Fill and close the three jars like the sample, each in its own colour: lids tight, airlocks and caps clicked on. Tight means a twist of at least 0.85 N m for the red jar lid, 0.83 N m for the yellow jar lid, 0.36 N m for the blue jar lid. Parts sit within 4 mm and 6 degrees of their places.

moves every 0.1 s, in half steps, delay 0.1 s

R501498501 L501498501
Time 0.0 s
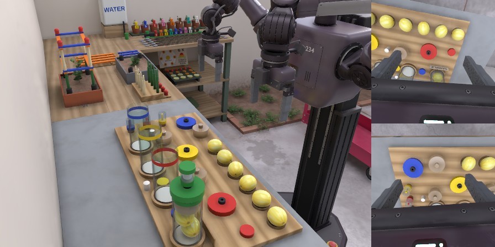C530 R522617545500600500545500411110e545538617 L554603445500600500545500411110e631531443

R503494500 L503494500
R503484500e499486496 L503484500e494486500
R503470500e497470497 L503472500e496470499
R501458501e497460497 L503458503e494460500
R503450503e501456496 L503448503e496456504
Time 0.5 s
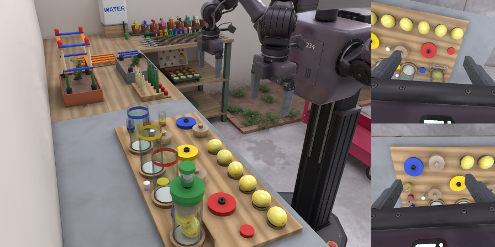C530 R522612545500600500545500411110e546535617 L554599445500600500545500411110e631527444

R501450501e501456496 L501450501e494456506
R503456500e499458496 L503458500e494460503
R503460500e496460496 L503460500e494462500
R501458501e499460496 L501458501e494460500
R501458501e499460496 L501458501e494460500
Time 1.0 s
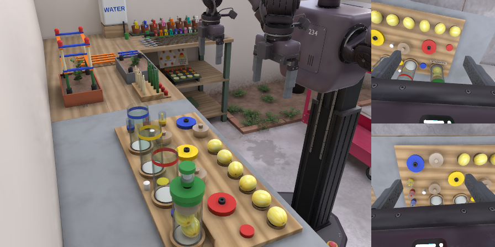C530 R522599545500600500545500411110e546523617 L554586445500600500545500411110e631516444

R503462503e497460497 L503460503e494460500
R504460501e497460497 L504458501e494460500
R503458500e497460494 L503458500e494460500
R503458500e497460494 L501460501e494460500
R501466501e496460496 L501466501e494462497
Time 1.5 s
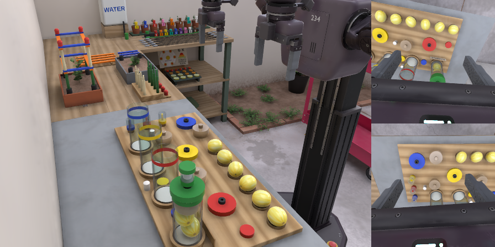C530 R522588545500600500545500411110e546512617 L554575445500600500545500411110e631504444

R501478501e494468497 L503478500e494470494
hold
hold
hold
hold
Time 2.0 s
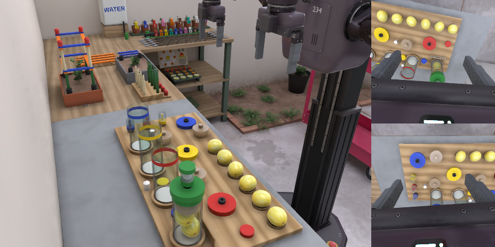C530 R522585545500600500545500411110e545506617 L554571445500600500545500411110e631498443

hold
B502501498
B509504487
B520509470
B530514455
B535516449
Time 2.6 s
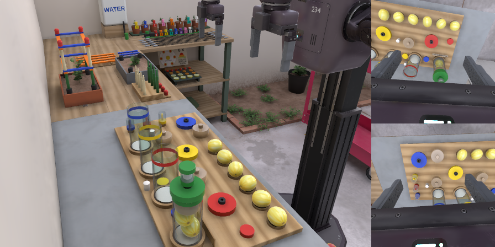C530 R521584547500600500541500409110e546505617 L549570446500600500541500409110e624498440

B534515452
B527512463
B514506480
hold
hold
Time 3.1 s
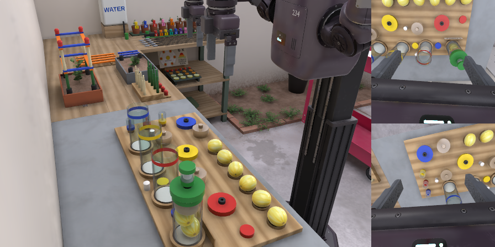C530 R508585550501600500527500404110e547506617 L520572445501600500527500404110e597498430

hold
hold
hold
hold
hold
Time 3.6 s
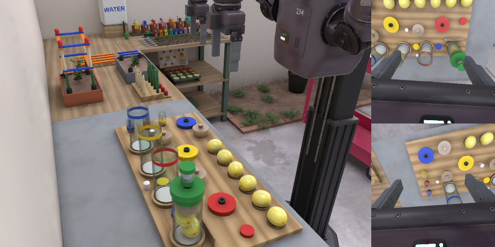C530 R510584551500600500527500404110e547506617 L523571447500600500527500404110e597498431

hold
hold
R507502499500500500460 L507502501500500500460
R507524482500494500460 L511530497500502500460
R511550463500486503460 L520560492500506500460
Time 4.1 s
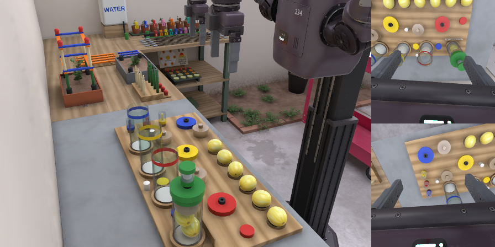C530 R511584551500600500527500404110e546506617 L523571447500600500527500404110e597498430

R521576445497472506460 L531590486500514500463
R530592431496456507500e442530459 L543608483500522500500
R534598424496446510500 L548616486500526500500e507562439
R534600424493440510500 L548616489501528501500e502576436
R534600424490436510500 L547616488501530501500e500578443
